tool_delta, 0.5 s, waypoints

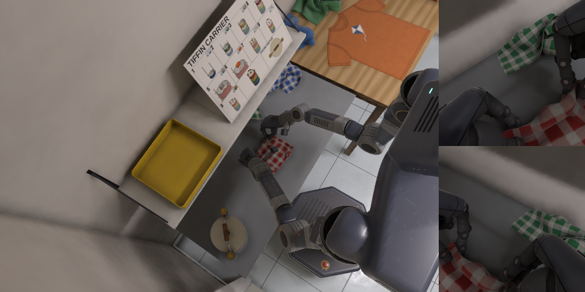R 35 1442 563, -15 94 -30, -90 0 44, 0, tips 15 34 125, 25 46 124, 5 48 126, -10 43 56, -22 42 51. L -29 1465 474, 18 97 18, 71 0 -70, 2, tips 16 -37 126, 26 -53 126, 10 -55 126, -10 -42 56, -22 -41 51. Base. Camera 1484, -12 93 34, 99 13 0

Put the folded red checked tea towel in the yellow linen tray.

R506493484500500495500t502527490i496491496m500488493r500500500l501499500 L505507481502500503498t501472489i496513495m496514493r500500500l500500500 B500500500
